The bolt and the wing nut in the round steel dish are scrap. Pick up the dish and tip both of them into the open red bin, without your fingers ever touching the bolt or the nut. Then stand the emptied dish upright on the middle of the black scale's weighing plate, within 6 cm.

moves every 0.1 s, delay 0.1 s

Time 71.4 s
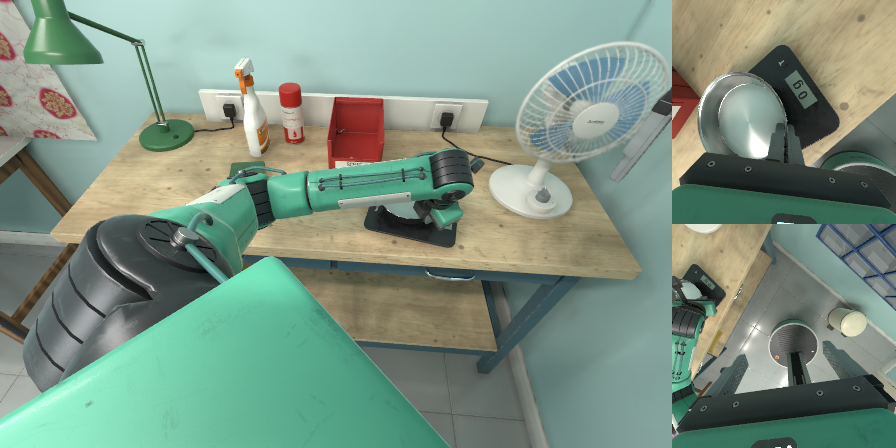C549 R584558301500600500565500424110e627516219 L552651381504592538545532417003e459613357

L500497499501500501500
hold
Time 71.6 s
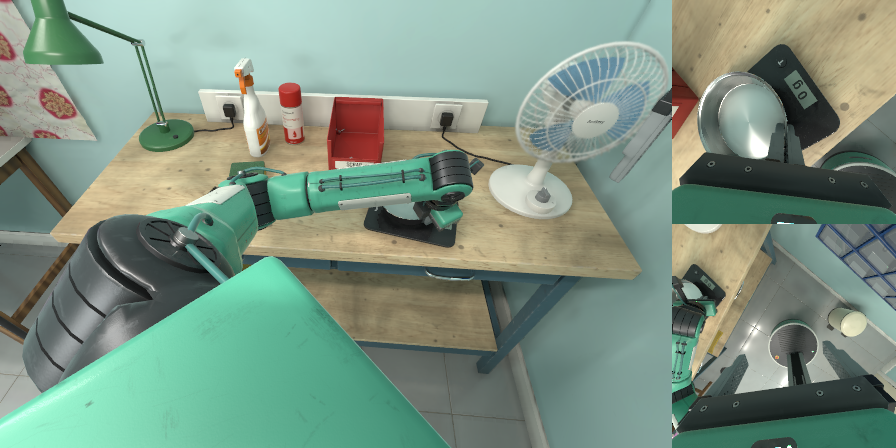C549 R584558301500600500565500424110e627516219 L552651381504592538545532417003e459613357

hold
L500501499
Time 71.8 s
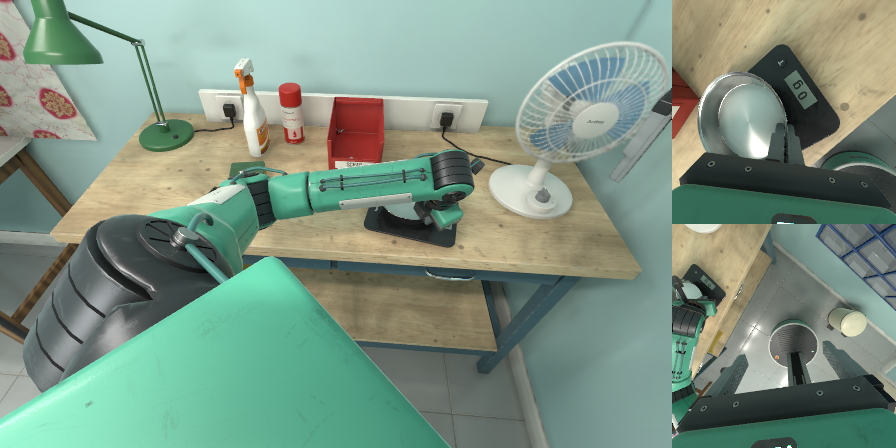C549 R584558301500600500565500424110e627516219 L553651381504592538545532417003e459613357

L500504499
L499503498
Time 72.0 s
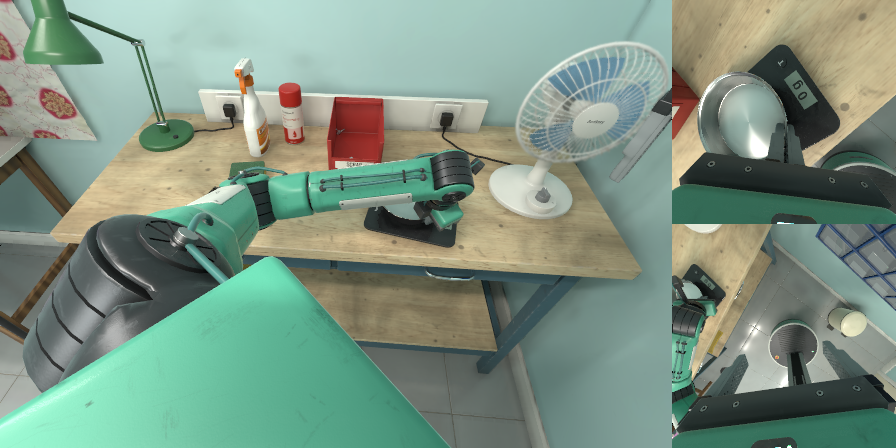C549 R584558301500600500565500424110e627516219 L553652381504592538545533417003e459613357

hold
hold
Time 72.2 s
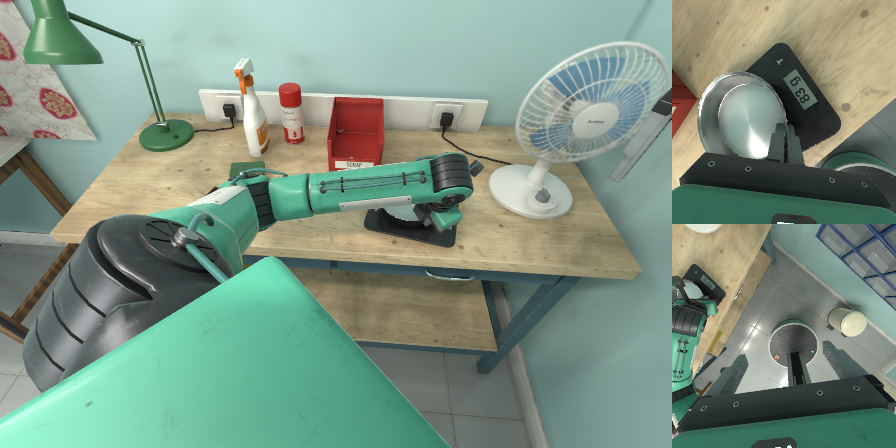C549 R584558301500600500565500424110e627516219 L552653381504592538545533417003e459614357

hold
L500499499500500500529
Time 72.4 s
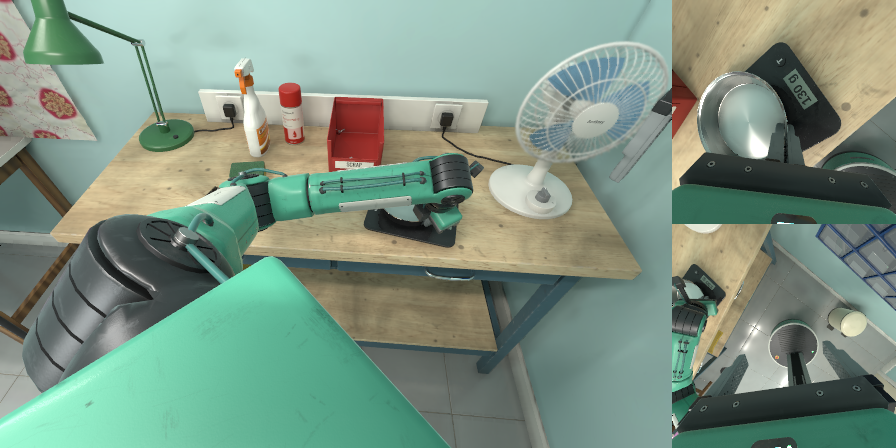C549 R584558301500600500565500424110e627516219 L552653381504592539545533417003e459614357

hold
hold
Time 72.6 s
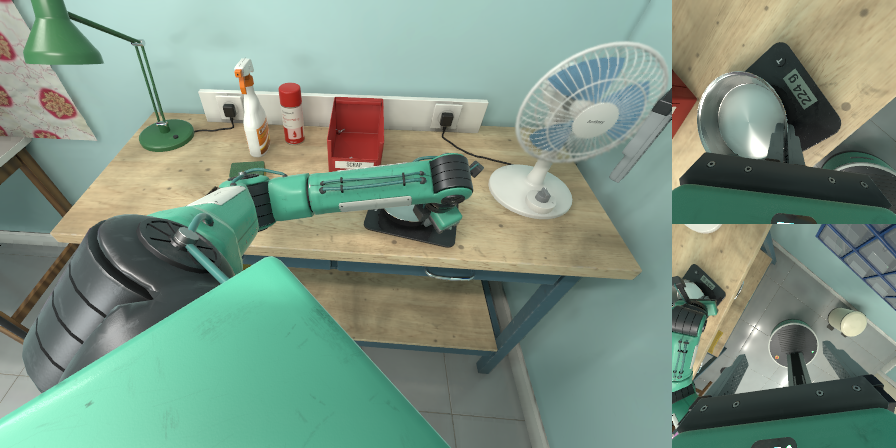C549 R584558301500600500565500424110e627516219 L552653381504592538545533417013e459614357

hold
L500493497
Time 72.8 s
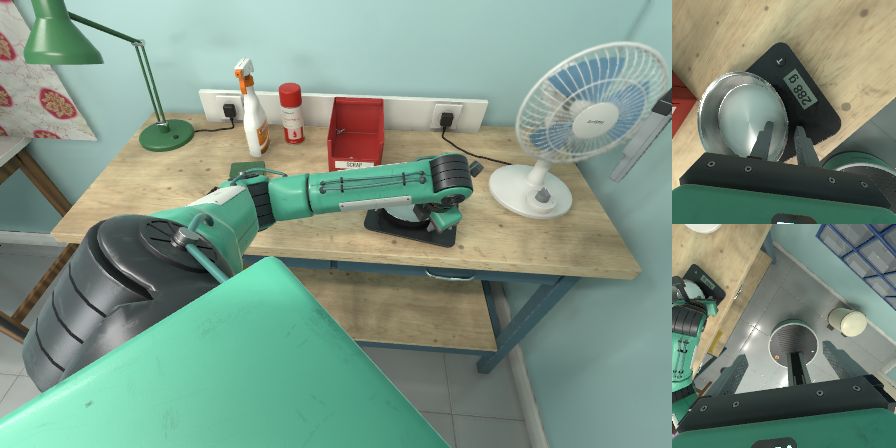C549 R584558301500600500565500424110e627516219 L553653382504592538545533417032e459614357

L502483494
L504474492500500500540
